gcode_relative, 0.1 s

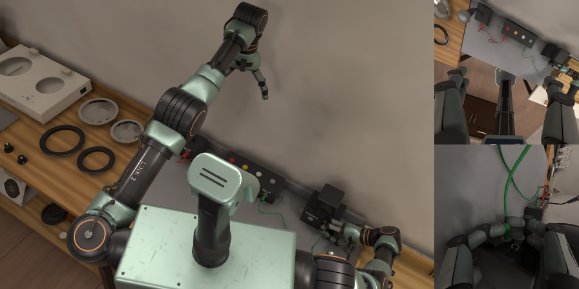R 527 -350 39, 30 79 -53, 15 51 85, 2, tips 0 -10 129, 12 9 131, -12 10 130. L 619 13 535, 0 0 -100, 0 -100 0, 126, tips 0 75 145, 12 -74 147, -12 -74 147. Base. Camera -340 -29 1327, 68 7 -73, 17 -98 7

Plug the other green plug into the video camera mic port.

T1 G91 G1 X0.0 Y0.0 Z0.0 A0.0 B0.0 C0.0 S0.0
